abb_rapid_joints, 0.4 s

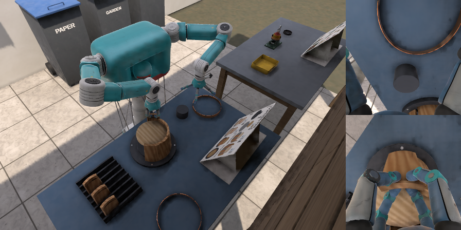R joints 104 49 -98 125 99 -65 88, 334 -125 169, -3 1 -100, 100 6 -3, 15, tips 0 -14 120, 15 0 121, 0 14 120, -14 0 120. L joints 79 64 -83 128 -96 77 116, 354 217 125, 1 0 -100, 82 57 1, 126, tips 0 105 99, 104 0 100, 0 -104 100, -104 0 100. Torso joints 441. Base. Camera 972 -570 1067, -48 44 -76, 67 74 1
T_ROB_R: MoveAbsJ [104.2,49.5,-98.3,125.2,99.0,-64.8,88.2], vmax, fine, tool0;
T_ROB_R: g_MoveTo 14.6;
T_ROB_R: Set_thumb [0.0,-14.1,120.3];
T_ROB_R: Set_index [14.9,0.0,120.9];
T_ROB_R: Set_middle [0.0,13.9,120.2];
T_ROB_R: Set_ring [-14.0,0.0,119.8];
T_ROB_L: MoveAbsJ [78.9,63.8,-83.0,127.9,-95.8,76.5,115.7], vmax, fine, tool0;
T_ROB_L: g_MoveTo 126.1;
T_ROB_L: Set_thumb [0.0,104.9,99.0];
T_ROB_L: Set_index [103.9,0.0,100.4];
T_ROB_L: Set_middle [0.0,-104.0,100.3];
T_ROB_L: Set_ring [-104.0,0.0,100.3];
Set_torso [440.6];
Set_base [0.0,0.0,0.0];

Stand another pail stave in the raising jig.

T_ROB_R: MoveAbsJ [103.4,49.2,-100.1,125.6,94.9,-64.2,91.4], vmax, fine, tool0;
T_ROB_R: g_MoveTo 0.0;
T_ROB_R: Set_thumb [0.0,2.7,109.6];
T_ROB_R: Set_index [-13.1,0.0,99.9];
T_ROB_R: Set_middle [2.0,-9.1,104.2];
T_ROB_R: Set_ring [10.0,0.0,103.5];
T_ROB_L: Set_thumb [0.0,104.5,99.0];
T_ROB_L: Set_index [105.2,0.0,99.1];
T_ROB_L: Set_middle [0.0,-105.8,98.1];
T_ROB_L: Set_ring [-105.9,0.0,98.1];
Set_base [-0.1,0.0,0.0];
